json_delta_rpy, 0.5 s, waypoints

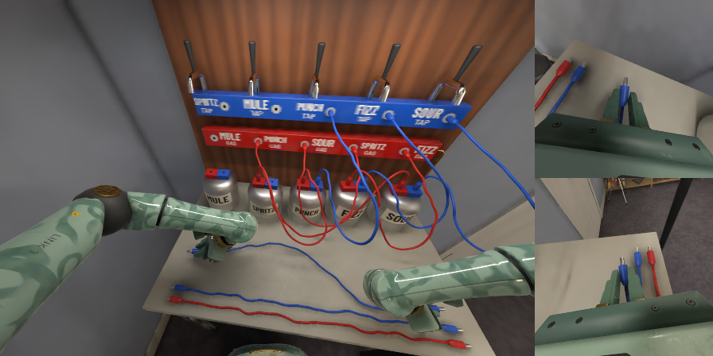R 228 -422 54, -6 -79 -61, -100 2 6, 15. L 393 214 47, 0 74 -68, 100 3 3, 17. Base. Camera 136 -2 614, 72 -1 -69, -2 -100 0

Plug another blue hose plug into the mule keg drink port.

{"right": {"position": {"x": -11.7, "y": 120.6, "z": 56.6}, "rotation": {"roll": 4.8, "pitch": 4.7, "yaw": 11.5}, "grip": 0.00}, "left": {"position": {"x": 37.5, "y": -13.4, "z": 84.5}, "rotation": {"roll": -15.9, "pitch": -3.4, "yaw": 4.6}, "grip": 0.00}, "base": {"forward": 0.0, "left": -0.1, "turn_left": 0.0}}
